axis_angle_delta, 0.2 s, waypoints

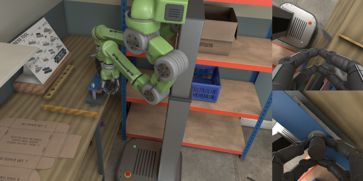R 361 -117 137, 0 0 -100, 69 -72 0, 24, tips 17 -20 147, 18 20 147, -18 5 142, -18 -6 142. L 252 97 162, 0 0 -100, 91 41 0, 0, tips 18 8 145, 18 -5 146, -18 -6 146, -18 7 146. Base. Camera -54 1106 985, 13 -78 -62, -98 -19 3

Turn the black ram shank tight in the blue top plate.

right position: 0.0 -0.1 0.0; rotation: -0.09 0.07 -0.99 0.8; gripper: 0.9; thumb: 0.1 0.7 -0.5; index: -0.1 -1.4 -0.8; middle: 0.0 -1.3 -0.8; ring: 0.0 1.3 -0.7
left position: 0.0 0.0 0.0; thumb: 0.0 -0.3 -0.1; index: 0.0 0.3 -0.2; middle: 0.0 0.4 -0.2; ring: 0.0 -0.4 -0.1
base: 0.0 0.0 0.0
